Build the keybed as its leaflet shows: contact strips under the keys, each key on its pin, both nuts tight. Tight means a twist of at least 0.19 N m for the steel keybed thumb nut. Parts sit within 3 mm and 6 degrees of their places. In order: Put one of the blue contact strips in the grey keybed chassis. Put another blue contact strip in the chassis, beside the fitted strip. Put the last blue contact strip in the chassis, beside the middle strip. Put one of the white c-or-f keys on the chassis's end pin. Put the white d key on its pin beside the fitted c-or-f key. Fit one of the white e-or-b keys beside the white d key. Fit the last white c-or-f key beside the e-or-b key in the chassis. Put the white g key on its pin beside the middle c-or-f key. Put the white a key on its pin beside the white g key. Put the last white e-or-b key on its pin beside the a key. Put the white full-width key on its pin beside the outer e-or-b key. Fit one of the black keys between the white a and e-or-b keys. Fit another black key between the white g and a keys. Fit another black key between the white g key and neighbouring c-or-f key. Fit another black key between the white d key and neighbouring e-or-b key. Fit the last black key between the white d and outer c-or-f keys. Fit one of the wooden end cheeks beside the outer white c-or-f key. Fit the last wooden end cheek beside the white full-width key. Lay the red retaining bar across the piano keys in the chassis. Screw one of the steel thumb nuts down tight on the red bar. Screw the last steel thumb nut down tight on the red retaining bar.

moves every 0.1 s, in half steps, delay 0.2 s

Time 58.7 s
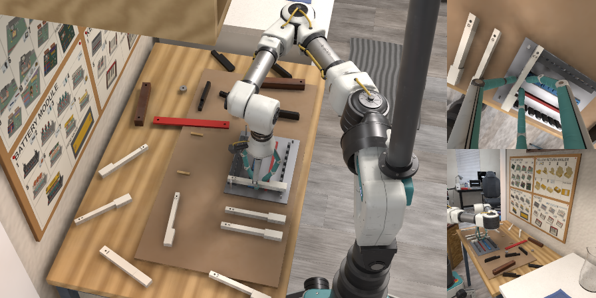C549 R524864529498600499522501597026t500480700i516510699m483510699e553786614

hold
R502496496
R502480494
R499460488t500499500i502501500m499501500e498484498
R496446468e471472485
R493444444e438466467
R490458416502500498500e401468447
R489474396e382474430
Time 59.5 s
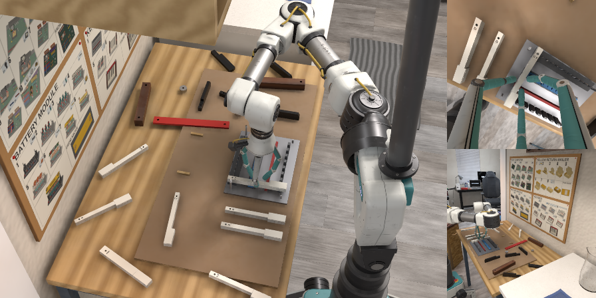C549 R524857527498600499522502597029t500479700i518511699m482510699e548782611

R489490386e378478414
R486496383500500498500e383482399
R486502383e393488395
R489508390e409496398
R492522418e438508425
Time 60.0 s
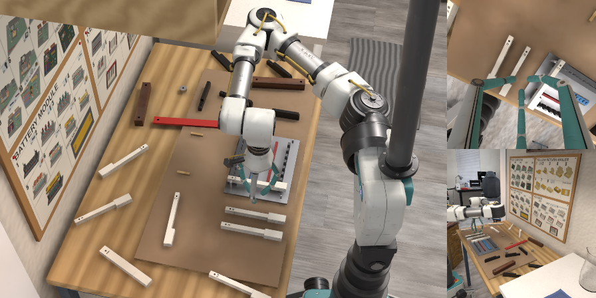C549 R521853505500600500522500598029t500479700i518511699m482510699e520776590

R498530450e468512459
R501526478e489516486
R502514492
hold
R502500498500500500500
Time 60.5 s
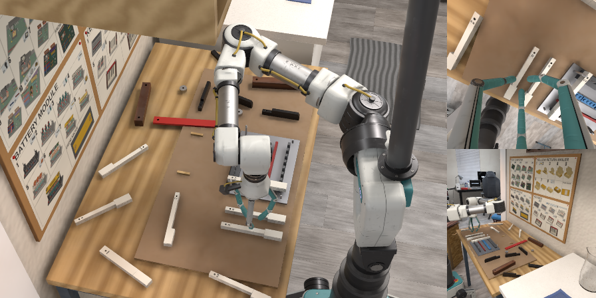C549 R519858491500600500522500597029t500479700i518511699m482510699e511778579

hold
R502500498
R502512500
R502526500
R502538500
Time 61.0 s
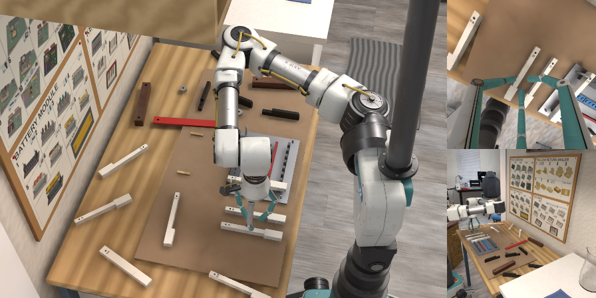C549 R519859491500600500522500597029t500479700i518511699m482510699e511778579

R502540498
R502536498
R502528498
R502518498
hold
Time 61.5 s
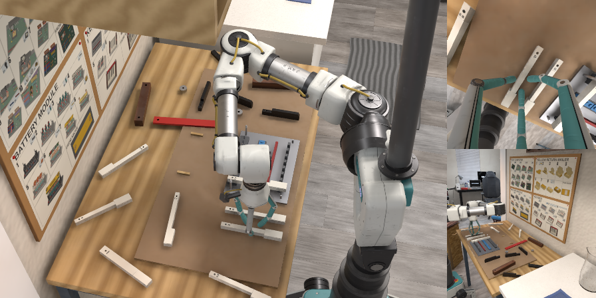C549 R519867491500600500522500597029t500479700i518511699m482510699e510783579

hold
Rt500503500i498499500m502499500
Rt500505500i493496500m507496500
Rt500505500i492495500m504498500
Rt500505500i496498500m504498500
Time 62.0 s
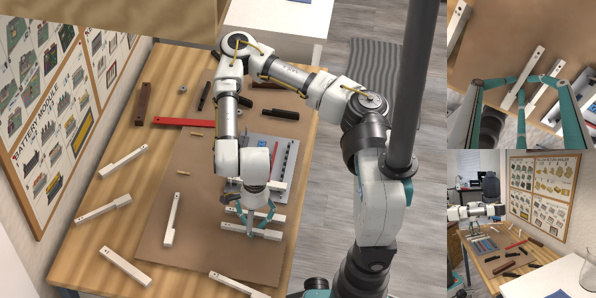C549 R519868491500600500522500597024t500482700i516509699m485509699e510784579

Rt500501500i500499500m501499500
Rt500505498i495496498m506496498
Rt500509497i489493496m511493496
Rt500512496i487492495m513492495
Ri491492496m508493496
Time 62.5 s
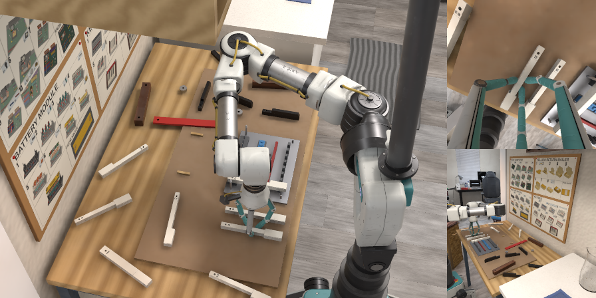C549 R519868491500600500522500597011t500485699i507507698m493507698e510784579

Rt500514496i496492498m504492498
R502494498t500512496i493493496m507492496
R502476498
R502454500
R502430504
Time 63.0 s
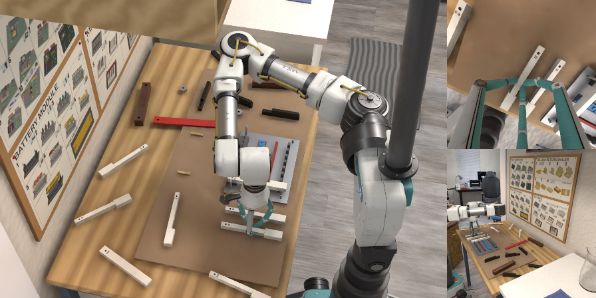C549 R519866492500600500522500597009t500485699i505507697m495506697e510784579

R505416514e525454527
R508420544e549460552
R514436573e576472582
R519462603
R522480619
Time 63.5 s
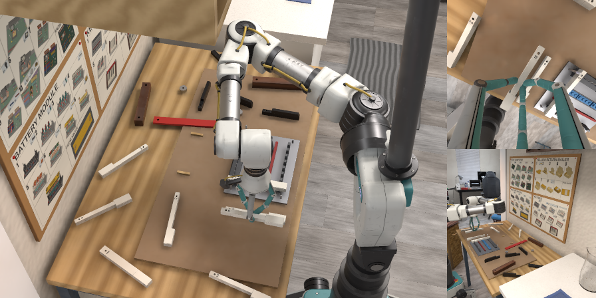C549 R520851500500600500522500597009t500485699i505507697m495506697e517776586

R522494625
R522498627502498500500
R522506621
R521514613
R516532581
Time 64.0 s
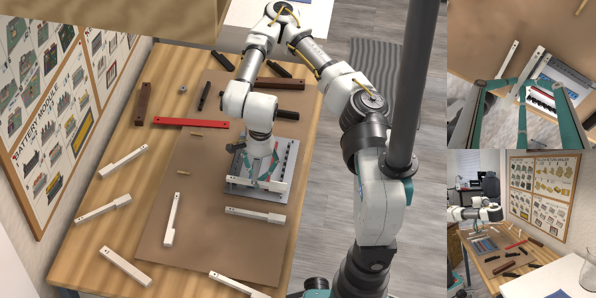C549 R524851525500600499522501598009t500485699i505507697m495506697e547781610

R510542550
R505534518
R502518504
hold
hold
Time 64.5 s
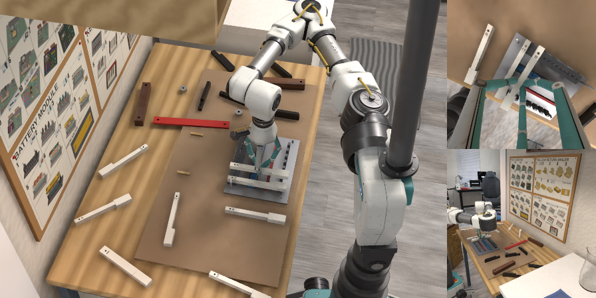C549 R526857536500600500521500598009t500485699i505507697m495506697e562786617

hold
R500500498498500502500t500512496i494492497m507492497
R500502498494500502500
R502504498
R502506498
R502506498498500500500
